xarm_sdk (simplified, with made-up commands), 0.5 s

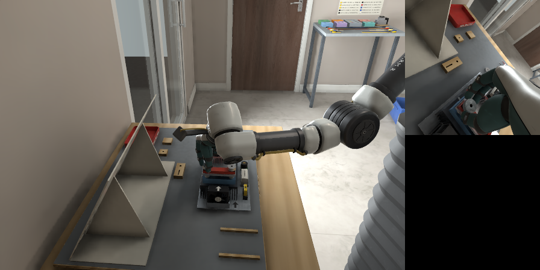R 576 -272 953, -1 0 -100, 10 -99 0, 18, tips 15 30 125, 24 63 125, 6 64 125, -10 40 66, -22 39 59. Base. Camera 703 396 1466, -15 -84 -52, -98 19 -2
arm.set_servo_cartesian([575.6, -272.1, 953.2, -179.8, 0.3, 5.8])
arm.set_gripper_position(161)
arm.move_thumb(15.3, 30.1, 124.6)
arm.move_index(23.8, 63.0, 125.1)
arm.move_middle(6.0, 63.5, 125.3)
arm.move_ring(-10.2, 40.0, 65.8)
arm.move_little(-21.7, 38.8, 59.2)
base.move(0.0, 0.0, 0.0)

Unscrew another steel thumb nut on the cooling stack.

arm.set_servo_cartesian([574.2, -272.9, 952.5, -179.9, 0.1, 62.9])
arm.set_gripper_position(4)
arm.move_thumb(15.5, 45.6, 120.2)
arm.move_index(22.4, 55.6, 123.9)
arm.move_middle(5.7, 55.4, 122.8)
arm.move_ring(-10.2, 40.1, 60.7)
arm.move_little(-20.5, 40.0, 55.8)
base.move(0.1, 0.0, 0.0)
